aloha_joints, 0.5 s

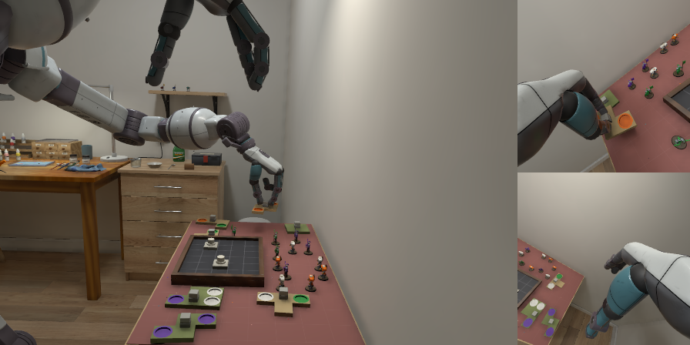R joints 83 43 -27 123 54 -114 45, 653 -234 1214, 0 0 -100, 100 0 0, 119, tips 21 -14 152, 30 130 154, 6 130 155. L joints 63 55 -44 101 48 -63 28, 768 344 877, 0 0 -100, -99 14 0, 4, tips 21 -40 154, 24 -75 156, 9 -54 88. Torso joints 474. Base. Camera 726 -764 1181, 1 98 -19, 100 -1 3
[1.103, 0.967, -0.762, 1.756, 0.839, -1.095, 0.486, 0.03, 0.021, -0.040, 0.154, 0.024, -0.075, 0.156, 0.009, -0.054, 0.088, 1.444, 0.756, -0.469, 2.148, 0.940, -1.992, 0.793, 1.00, 0.021, -0.014, 0.152, 0.030, 0.130, 0.154, 0.006, 0.130, 0.155, 0.474, 0.000, 0.000, 0.000]

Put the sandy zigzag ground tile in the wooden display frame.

[1.149, 0.947, -0.809, 1.816, 1.124, -1.064, 0.034, 0.00, 0.021, -0.043, 0.153, 0.024, -0.072, 0.155, 0.009, -0.054, 0.087, 1.444, 0.755, -0.470, 2.147, 0.940, -1.991, 0.793, 1.00, 0.021, -0.014, 0.152, 0.030, 0.130, 0.154, 0.006, 0.130, 0.155, 0.474, 0.000, 0.000, 0.000]
